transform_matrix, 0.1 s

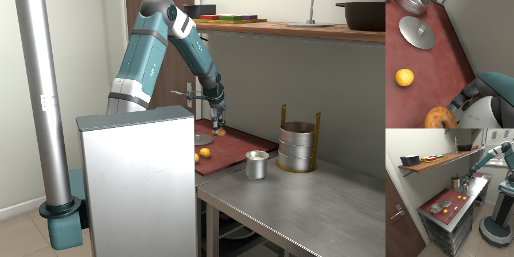R 388 -422 169, -17 0 -99, 73 -67 -12, 31, tips 15 15 124, 15 77 126, 6 45 62. Base. Camera -852 158 636, 89 -34 -32, -36 -93 -2
matrix: 0.661 0.731 -0.168 0.388 0.742 -0.671 -0.003 -0.422 -0.115 -0.122 -0.986 0.169; gripper: 0.031; thumb: 0.015 0.015 0.124; index: 0.015 0.077 0.126; middle: 0.006 0.045 0.062
base: 0.000 0.000 0.000

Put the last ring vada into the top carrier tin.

matrix: 0.717 0.676 -0.168 0.367 0.686 -0.727 0.002 -0.475 -0.121 -0.117 -0.986 0.178; gripper: 0.016; thumb: 0.016 0.026 0.122; index: 0.016 0.066 0.124
